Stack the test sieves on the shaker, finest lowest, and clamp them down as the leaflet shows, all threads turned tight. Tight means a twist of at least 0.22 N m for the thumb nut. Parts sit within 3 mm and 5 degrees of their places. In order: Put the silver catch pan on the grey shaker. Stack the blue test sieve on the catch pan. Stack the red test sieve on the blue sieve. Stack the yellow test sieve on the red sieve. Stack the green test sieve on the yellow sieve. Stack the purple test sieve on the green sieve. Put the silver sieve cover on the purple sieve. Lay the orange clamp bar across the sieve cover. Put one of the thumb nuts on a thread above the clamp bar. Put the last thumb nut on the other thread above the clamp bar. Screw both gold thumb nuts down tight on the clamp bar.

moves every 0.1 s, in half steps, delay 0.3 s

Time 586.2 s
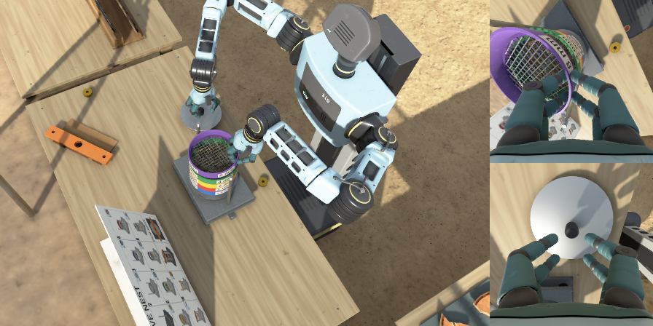C562 R488849486500600500587500548037t518474631i519527631m481527631r481473631e506775559 L518806417476597503596524485000t519504630i519492631m481492630r481504630e587764363

hold
hold
R503498499 L503498499
hold
R504498498 L504498498
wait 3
Li500538470
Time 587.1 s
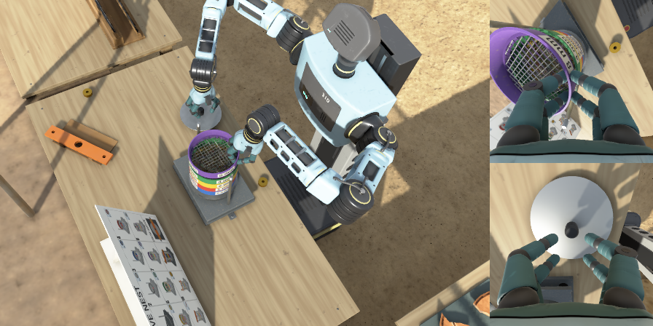C562 R488849486500600500587500548037t518474631i519527631m481527631r481473631e506775558 L518806416476597504596524485000t519504630i519492631m481492630r481505630e587764363

hold
L502500501
L503504502501500498500e498494503
R502502501 L505506503
R503508502 L503508502
R503516502 L502508501
R504524500 L500508500
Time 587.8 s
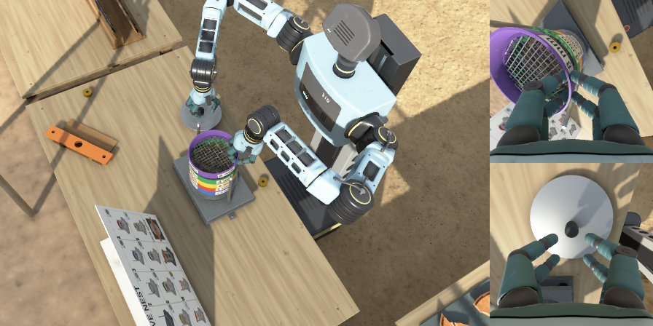C562 R488849486500600500587500548037t518474631i519527631m481527631r481473631e506775558 L518807416477597504596523485000t519504630i519492631m481492630r481505630e587763363

R504528500 L497508501
R503528499 L500510500t499481489
R502526501e495518497 L502512501
R502522501e497518498 L504516500
